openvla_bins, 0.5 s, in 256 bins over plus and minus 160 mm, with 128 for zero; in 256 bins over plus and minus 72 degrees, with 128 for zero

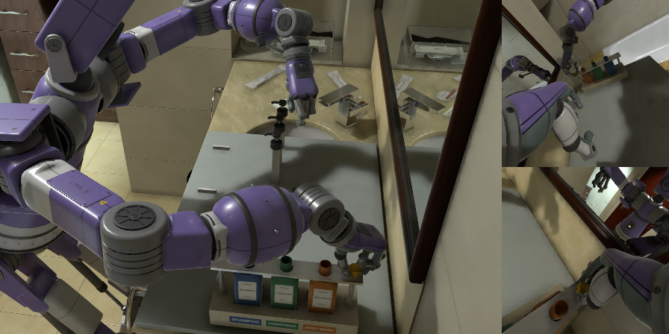R 200 193 979, 1 80 60, 94 -21 27, 18, tips 15 29 124, 24 62 126, 6 63 125, -10 41 61. L 107 -114 1220, 0 80 61, -20 -59 78, 32, tips 16 -15 109, 16 -79 109, 6 -44 74, -10 -40 66. Base. Camera 921, 0 -80 -60

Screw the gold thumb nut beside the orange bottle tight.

128 128 128 129 182 169 9 128 128 128 128 128 128 128 128 128 128 129 125 128 128 128 128 128 128 85 128 128 128 128 128 128 128 128 128 128 128 128 128 128 128
